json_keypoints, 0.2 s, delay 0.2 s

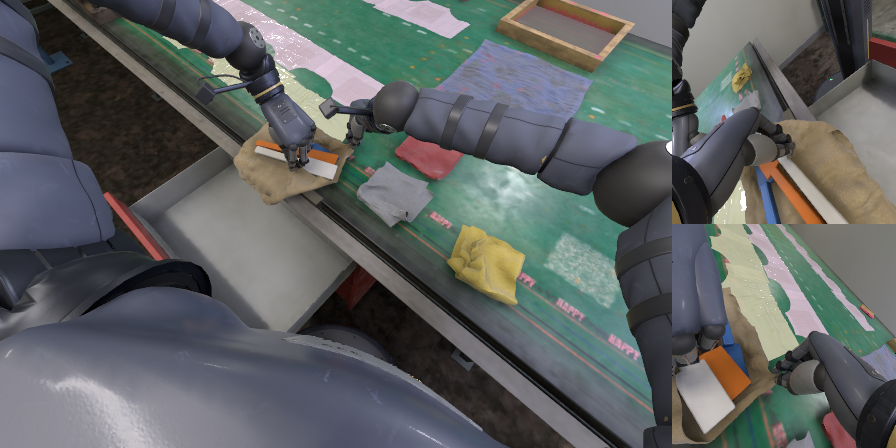R 559 164 876, -1 16 -99, 89 46 7, 0, tips 14 39 125, 25 48 125, 3 46 125, -10 43 56, -22 42 51. L 444 261 882, 0 0 -100, 39 92 0, 0, tips 16 -46 125, 24 -51 126, 7 -50 125, -10 -43 56, -22 -42 51. Base. Head 22 62. Camera 110 25 1347, 43 18 -88, 38 -93 0
{"right": {"points": [559.8, 144.6, 994.6, 550.0, 159.0, 875.4, 567.8, 168.1, 876.7], "thumb": [13.6, 39.2, 125.1], "index": [24.6, 47.9, 125.0], "middle": [2.5, 46.1, 124.8], "ring": [-10.0, 43.2, 55.9], "little": [-21.8, 41.5, 51.0]}, "left": {"points": [444.2, 260.9, 1002.2, 447.7, 269.7, 882.1, 439.9, 251.3, 882.2], "thumb": [15.7, -45.6, 125.0], "index": [24.0, -50.8, 125.7], "middle": [7.0, -49.7, 125.5], "ring": [-10.0, -43.2, 55.8], "little": [-21.8, -41.6, 51.1]}, "base": [0.0, 0.0, 0.000], "head": [0.386, 1.083]}

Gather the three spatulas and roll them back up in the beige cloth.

{"right": {"points": [559.7, 144.3, 994.8, 549.9, 158.7, 875.7, 567.7, 167.8, 877.0], "thumb": [16.6, 59.6, 117.5], "index": [21.0, 39.1, 121.4], "middle": [4.7, 38.6, 120.4], "ring": [-10.1, 43.5, 55.7], "little": [-21.4, 41.5, 51.0]}, "left": {"points": [442.3, 259.7, 1014.5, 445.9, 268.5, 894.4, 438.1, 250.0, 894.5], "thumb": [15.8, -55.2, 121.0], "index": [22.5, -45.6, 123.6], "middle": [5.8, -46.0, 123.3], "ring": [-10.2, -43.0, 55.7], "little": [-21.4, -41.5, 51.3]}}
